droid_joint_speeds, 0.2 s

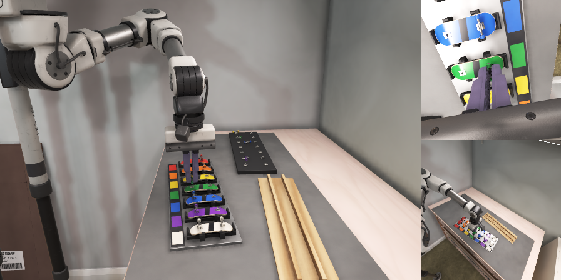R joints -54 105 104 139 90 70 7, 550 -72 61, 0 -1 -100, -100 1 0, 5. Torso joints 608. Base. Camera 500 -749 375, 13 94 -31, 99 -15 -2

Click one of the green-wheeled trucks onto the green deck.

[-0.01, -0.01, 0.03, 0.00, 0.03, -0.01, 0.01, 1.00, 0.000, 0.000, 0.000, 0.00]
